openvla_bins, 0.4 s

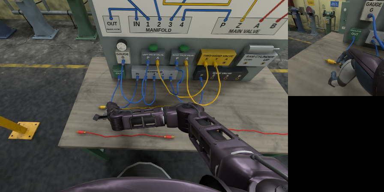R -203 84 662, -57 42 71, 5 -84 54, 17, tips 14 19 90, 14 60 92, 5 36 63, -8 34 55, -18 33 50. Base. Head 2 56. Camera 1445, 0 -56 -83

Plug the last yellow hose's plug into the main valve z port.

129 127 140 128 128 128 54 128 128 128 128 128 128 128 128 128 128 128 128 128 128 128 128 128 128 128 128
